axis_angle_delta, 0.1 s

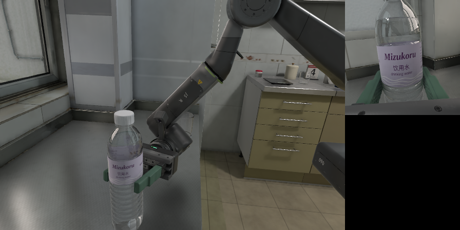R 683 209 115, 34 94 9, 94 -34 0, 58. Camera 572 535 362, 8 -94 -33, -99 -10 4

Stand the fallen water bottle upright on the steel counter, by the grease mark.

position: 0.0 0.1 -0.2; rotation: 0.38 0.74 0.56 0.1; gripper: 4.9
